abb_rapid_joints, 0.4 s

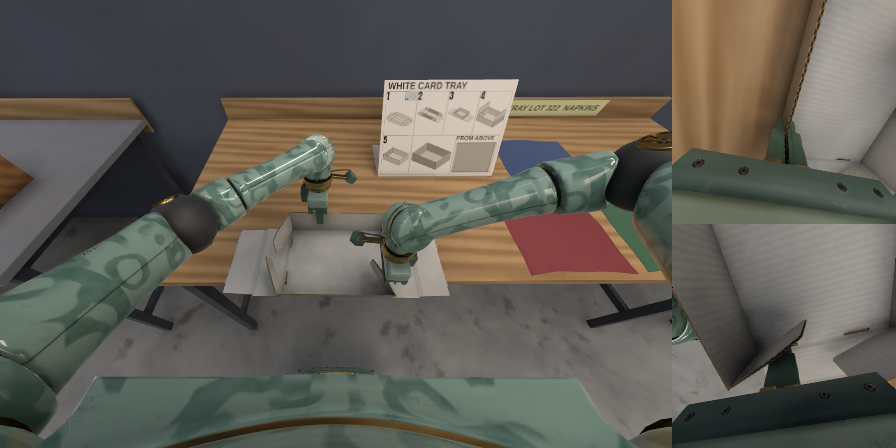R joints 92 31 -120 116 91 -73 22, 363 -123 41, 0 2 -100, 100 -2 0, 0. L joints 68 4 -69 56 99 -114 -6, 528 46 50, -13 1 -99, -99 1 13, 2. Torso joints 345. Base. Head 0 54. Camera 137 0 571, 58 0 -81, 0 -100 0
T_ROB_R: MoveAbsJ [92.3,30.8,-120.4,116.2,91.0,-72.9,22.4], vmax, fine, tool0;
T_ROB_R: g_MoveTo 0.0;
T_ROB_L: MoveAbsJ [68.1,4.3,-69.4,56.0,99.4,-114.3,-5.6], vmax, fine, tool0;
T_ROB_L: g_MoveTo 2.0;
Set_torso [344.7];
Set_base [0.0,0.0,0.0];
Set_head [0.1,54.3];

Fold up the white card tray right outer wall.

T_ROB_R: MoveAbsJ [95.7,41.8,-122.2,123.8,90.5,-73.6,19.1], vmax, fine, tool0;
T_ROB_L: MoveAbsJ [68.0,4.4,-69.4,56.2,99.3,-114.1,-5.4], vmax, fine, tool0;
T_ROB_L: g_MoveTo 0.0;
